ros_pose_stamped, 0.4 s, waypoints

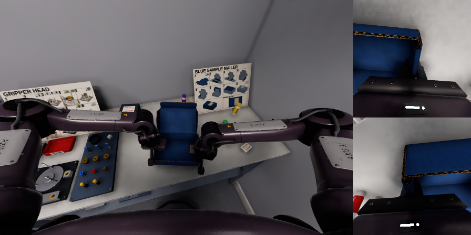R 426 -112 21, 46 -1 -89, 3 100 0, 9. L 428 106 27, 25 -1 -97, 4 100 -1, 19. Base. Head 0 49. Camera 131 1 623, 66 0 -75, 0 -100 0
right_pose: {position: {x: 0.4264, y: -0.1123, z: 0.0209}, orientation: {x: 0.018, y: 0.972, z: -0.002, w: 0.234}}
right_gripper: {position: 0.0088}
left_pose: {position: {x: 0.4277, y: 0.1058, z: 0.0267}, orientation: {x: 0.018, y: 0.992, z: -0.005, w: 0.126}}
left_gripper: {position: 0.0188}
base: {forward: 0.0000, left: 0.0000, turn_left: 0.000}
head: {pan: 0.001, tilt: 0.852}

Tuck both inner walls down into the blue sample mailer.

right_pose: {position: {x: 0.4264, y: -0.1134, z: 0.0122}, orientation: {x: 0.015, y: 0.970, z: -0.003, w: 0.242}}
right_gripper: {position: 0.0000}
left_pose: {position: {x: 0.4348, y: 0.1060, z: 0.0237}, orientation: {x: 0.014, y: 0.971, z: -0.006, w: 0.238}}
left_gripper: {position: 0.0184}
base: {forward: 0.0000, left: 0.0003, turn_left: 0.001}
head: {pan: -0.001, tilt: 0.850}
